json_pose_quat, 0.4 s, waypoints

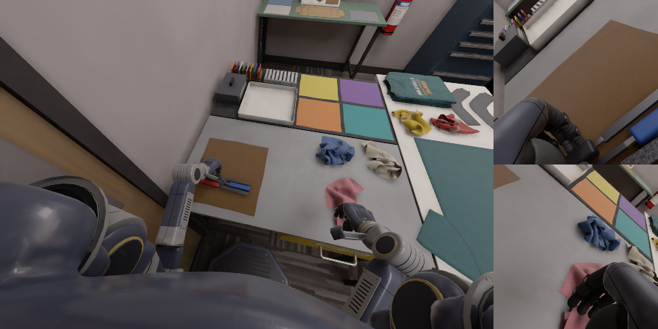R 299 -262 875, 0 0 -100, 100 -1 0, 29, tips 15 25 124, 21 69 126, 4 69 125, -12 70 122, -27 71 109. L 422 224 788, 0 0 -100, -99 11 0, 16, tips 15 -31 124, 21 -63 125, 5 -62 125, -13 -60 121, -28 -60 109. Base. Head 12 58. Camera 99 14 1462, 52 11 -85, 21 -98 0
{"right": {"position": [0.299, -0.262, 0.875], "rotation": [0.000, -0.709, -0.705, 0.000], "gripper": 0.029, "thumb": [0.015, 0.025, 0.124], "index": [0.021, 0.069, 0.126], "middle": [0.004, 0.069, 0.125], "ring": [-0.012, 0.070, 0.122], "little": [-0.027, 0.071, 0.109]}, "left": {"position": [0.422, 0.224, 0.788], "rotation": [0.000, -0.668, 0.745, 0.001], "gripper": 0.016, "thumb": [0.015, -0.031, 0.124], "index": [0.021, -0.063, 0.125], "middle": [0.005, -0.062, 0.125], "ring": [-0.013, -0.060, 0.121], "little": [-0.028, -0.060, 0.109]}, "base": [0.000, 0.000, 0.000], "head": [0.209, 1.012]}

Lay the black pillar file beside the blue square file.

{"right": {"position": [0.300, -0.263, 0.875], "gripper": 0.030, "index": [0.021, 0.070, 0.126], "middle": [0.004, 0.068, 0.125], "little": [-0.028, 0.071, 0.109]}, "left": {"position": [0.426, 0.224, 0.788], "gripper": 0.024, "thumb": [0.015, -0.027, 0.124], "index": [0.021, -0.067, 0.125], "middle": [0.004, -0.066, 0.125], "ring": [-0.013, -0.065, 0.122], "little": [-0.028, -0.065, 0.109]}, "base": [0.000, -0.001, 0.000], "head": [0.208, 1.011]}
